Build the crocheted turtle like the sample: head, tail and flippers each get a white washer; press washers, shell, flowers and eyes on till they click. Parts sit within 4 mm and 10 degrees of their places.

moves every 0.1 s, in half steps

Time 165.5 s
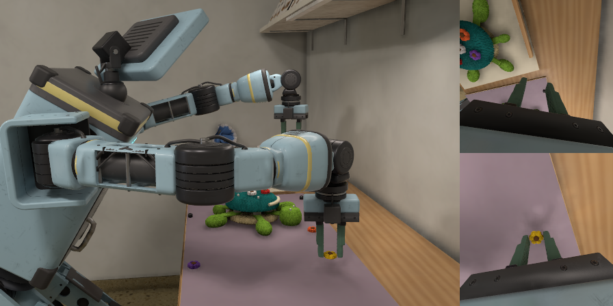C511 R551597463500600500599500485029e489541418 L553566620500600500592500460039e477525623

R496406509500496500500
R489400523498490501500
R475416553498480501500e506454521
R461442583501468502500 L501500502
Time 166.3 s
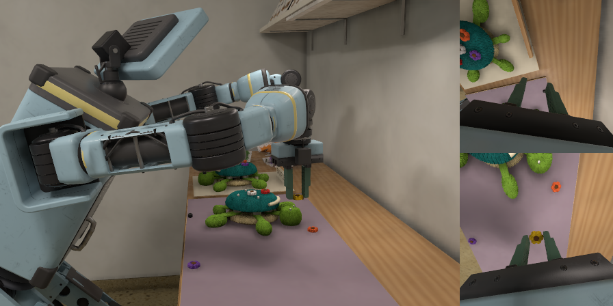C511 R536575493500600500596500527029e493529429 L553566620500600500592500460039e477525623

R450502604500460500500e518492561 Le500500500
R450500604500458500500
R448500605500458500500
R450502604500460500500
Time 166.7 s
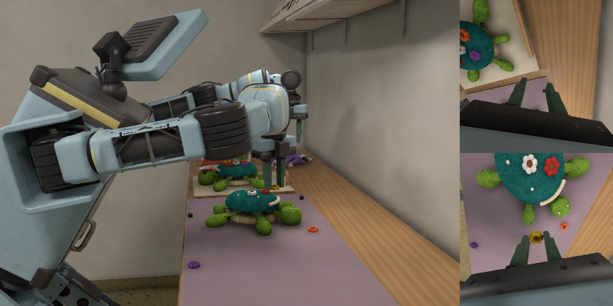C511 R525576516500600499583500556029e496528444 L553565620500600500592500460039e477525623

R455508593501464502500
R463512577501470502500
R476516550502480499500
R488518529502488499500
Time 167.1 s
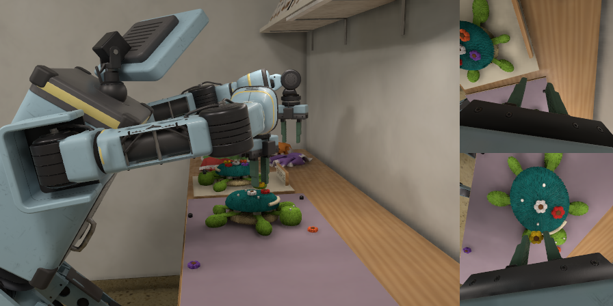C511 R518578531500600500571500571029e498529457 L553566620500600500592500460039e477525623

hold
R499504503
hold
hold
R497506504
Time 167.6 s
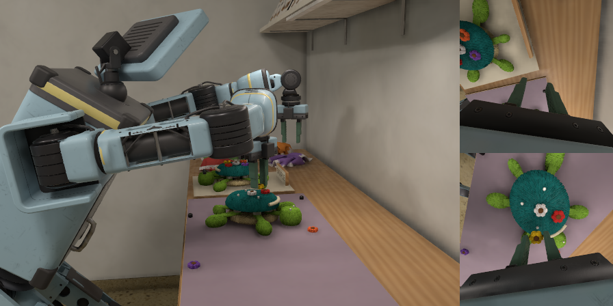C511 R518580532500600500570500572029e498530458 L553566620500600500592500460039e477525623

R497514508
R498524510
R499528507
R500526504
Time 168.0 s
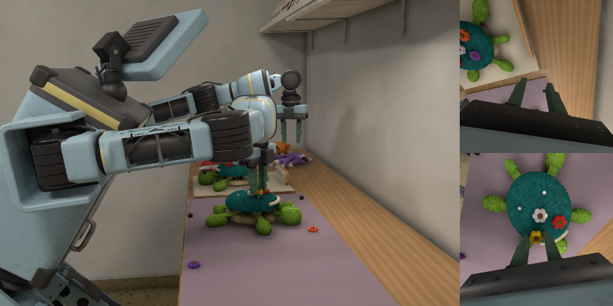C511 R518585533500600500570500572029e498532460 L553566620500600500592500460039e477525623

R499518503
R498514501
R500514500
R500516500
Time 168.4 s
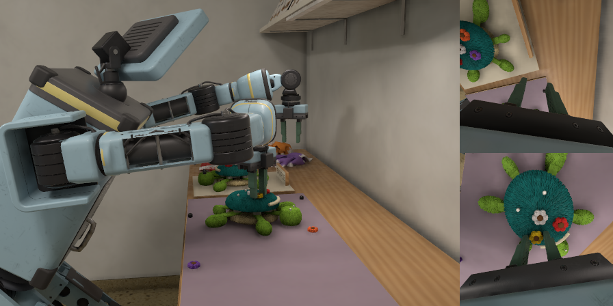C511 R518587534500600500570500571029e498534460 L553565620500600500592500460039e477525623

R500516500
R498512501
hold
hold
R500502500
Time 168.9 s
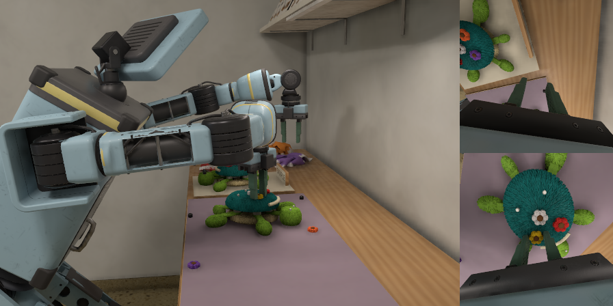C511 R518588534500600500570500571029e498534460 L553566620500600500592500460039e477525623

R500494500500500500500
R500492500
hold
hold
